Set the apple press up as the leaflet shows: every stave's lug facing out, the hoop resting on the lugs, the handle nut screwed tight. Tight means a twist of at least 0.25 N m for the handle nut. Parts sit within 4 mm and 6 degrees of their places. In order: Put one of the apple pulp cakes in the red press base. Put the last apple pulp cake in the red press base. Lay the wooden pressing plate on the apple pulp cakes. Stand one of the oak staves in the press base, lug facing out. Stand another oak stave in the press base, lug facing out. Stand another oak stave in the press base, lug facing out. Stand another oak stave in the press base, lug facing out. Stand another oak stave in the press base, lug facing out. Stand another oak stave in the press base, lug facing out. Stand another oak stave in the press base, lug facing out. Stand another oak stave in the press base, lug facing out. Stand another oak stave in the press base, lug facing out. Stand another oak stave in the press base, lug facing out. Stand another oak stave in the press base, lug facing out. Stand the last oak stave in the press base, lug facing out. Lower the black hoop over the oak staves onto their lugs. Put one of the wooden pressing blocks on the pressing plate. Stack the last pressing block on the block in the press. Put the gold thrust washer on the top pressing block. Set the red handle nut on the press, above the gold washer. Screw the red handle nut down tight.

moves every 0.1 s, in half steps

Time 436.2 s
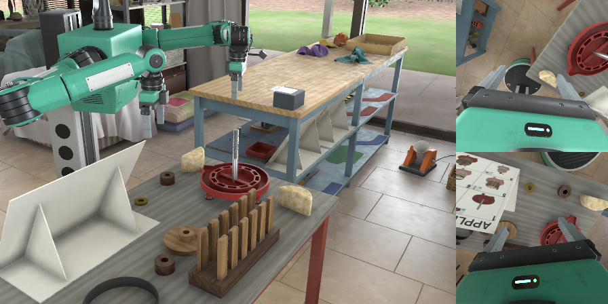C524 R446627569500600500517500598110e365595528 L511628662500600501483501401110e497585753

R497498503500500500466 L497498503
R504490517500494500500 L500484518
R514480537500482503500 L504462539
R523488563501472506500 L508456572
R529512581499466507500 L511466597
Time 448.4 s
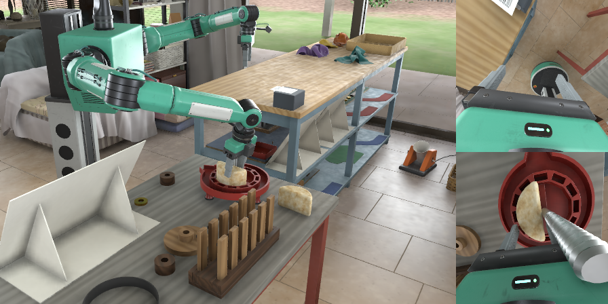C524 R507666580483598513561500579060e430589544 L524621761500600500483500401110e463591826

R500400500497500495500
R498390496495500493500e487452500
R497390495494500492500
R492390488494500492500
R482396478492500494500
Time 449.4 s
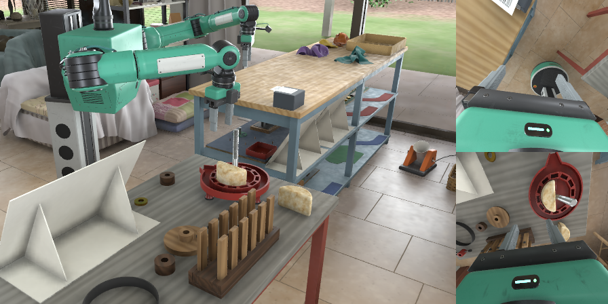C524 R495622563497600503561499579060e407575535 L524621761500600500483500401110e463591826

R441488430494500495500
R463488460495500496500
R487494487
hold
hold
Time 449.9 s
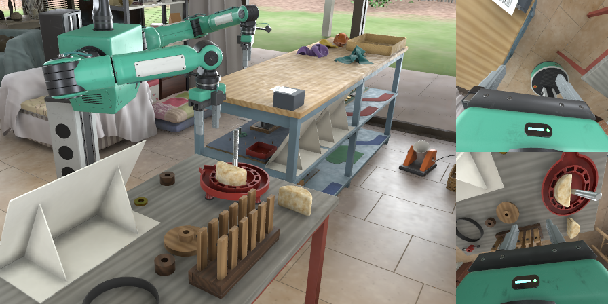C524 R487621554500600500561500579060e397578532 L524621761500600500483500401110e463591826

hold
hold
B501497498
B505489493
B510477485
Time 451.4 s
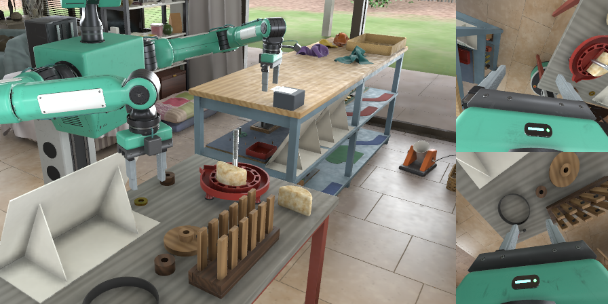C524 R456621473500600501579499562060e362578473 L542621665500600500459500409110e500591741

B509480486
hold
hold
hold
hold
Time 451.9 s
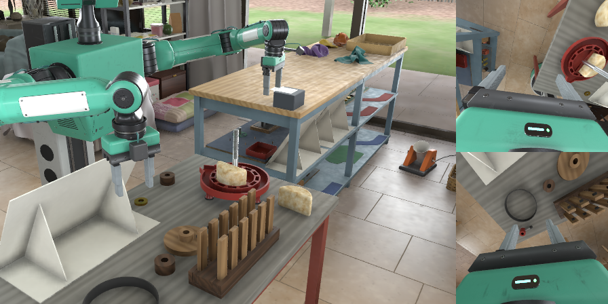C524 R451620465500600500581500559060e358578468 L543621653500600500457500410110e502591733

hold
hold
hold
hold
R514486519500516500516
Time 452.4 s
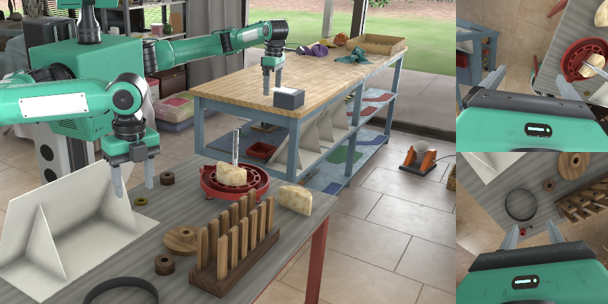C524 R451621464500600500581500559060e358578468 L543621652500600500456500410110e502591732

R531478535502530501500
R544486550502538501500
R548500554502538501500
R550510557504538502500
R548512554504540502500e553482508
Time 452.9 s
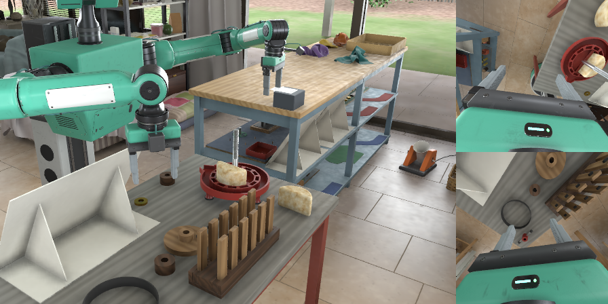C524 R462620476499600502595500531076e369574468 L543621653500600500456500410110e502591733

R547516553502540501500e552482510
R548516554503540499500e554486511
R548518554503538499500
R547518553503538499500
R547520553503538499500
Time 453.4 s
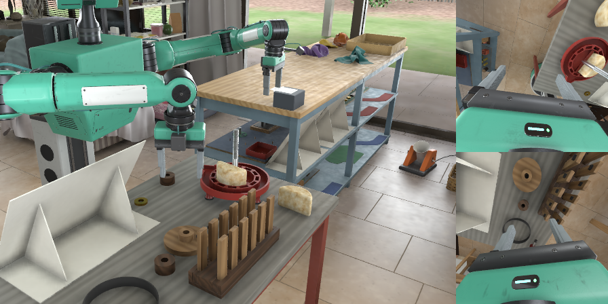C524 R475625490500600505600500495076e383570471 L543621653500600500456500410110e502591733

R547522551503538499500
R547520551503538497500
R547520553503540497500e553492519
R547522553503540499500
R547522551501538498500
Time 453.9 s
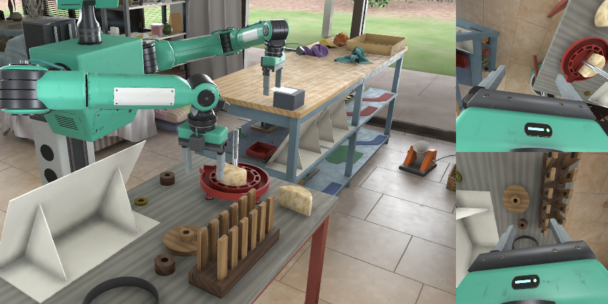C524 R488631503502600507592501460076e396569475 L543621653500600500456500410110e502591733

R547524551502538496500
R547522551502540496500
R547522551503540497500
R548522549503538497500e557498529
R546524550502538496500
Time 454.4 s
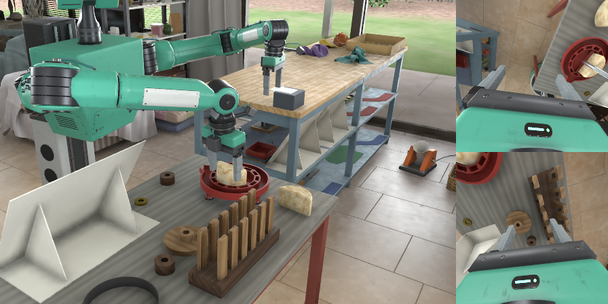C524 R501637517507600507572500430076e410569482 L543621653500600500456500410110e502591733

R546524550502540496500
R546524549502540496500
R548522549502538496500
R548522549502538496500
R546524549502538496500
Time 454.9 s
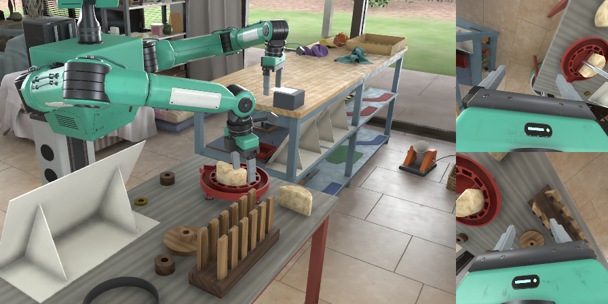C524 R513643529511599506546500411076e424569491 L543621653500600500456500410110e502591733

R546524549500538496500e555504548
R546524549500540496500e556502553
R546522549500540496500
R546522549500540496500
R545524548500538496500
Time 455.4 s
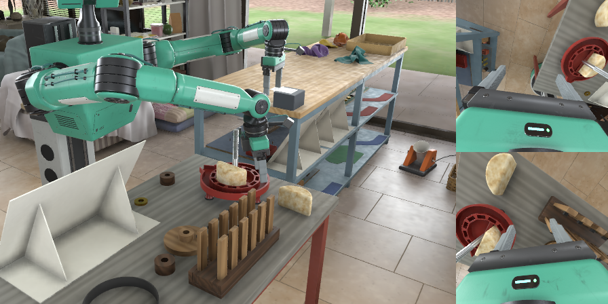C524 R527651543515599501508500400076e438570504 L543621653500600500456500410110e502591733

R545524548500538496500
R546522549500538496500
R547522547500538496500
R546522549500538496500
R545522548500538496500
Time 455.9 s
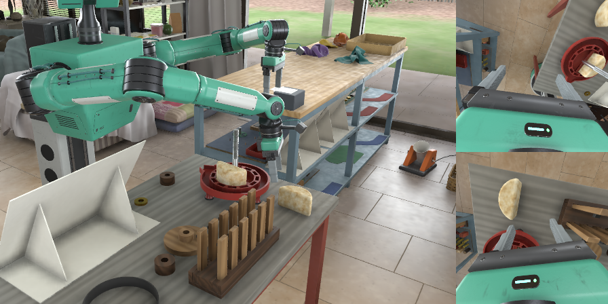C524 R540657556517598495473500404076e450575520 L543621653500600500456500410110e502591733

R545522548499540497500
R545520546499540497500
R542518544498538495500
R534514537498536495500
R522508525499522497500
